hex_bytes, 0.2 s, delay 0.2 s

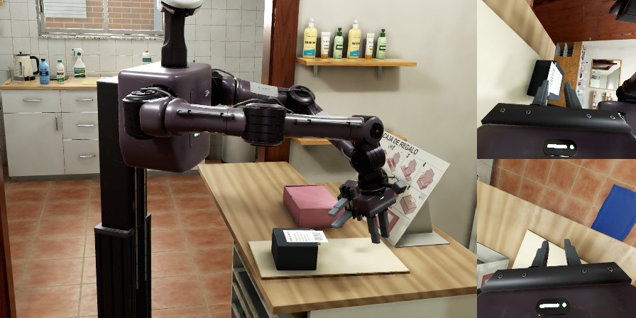R 386 566 1255, 24 97 -6, -75 15 -65, 30. L 296 584 1401, -66 36 -66, -34 -93 -16, 30. Base. Camera 1583, 1 29 96, 100 -4 0

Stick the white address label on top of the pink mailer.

8BE83C89F74B7CE720BA280C7877F376A7BC867BA2800800800
